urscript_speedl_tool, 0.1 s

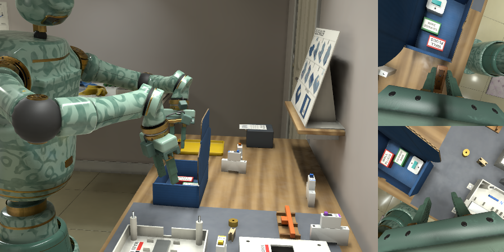R -53 402 1034, 21 97 15, 58 0 -82, 50. L -36 424 1376, -3 97 -25, -100 -2 6, 24. Base. Camera 533, 0 25 97, 100 -1 0

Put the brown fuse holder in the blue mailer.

speedl(in_tool([0.000, 0.000, 0.000, 0.00, 0.00, 0.00]), a=5) # right
rq_move(139) # right
speedl(in_tool([0.242, -0.003, 0.064, 0.00, -0.01, 0.16]), a=5) # left
rq_move(205) # left
set_base([0.000, 0.000, 0.00])
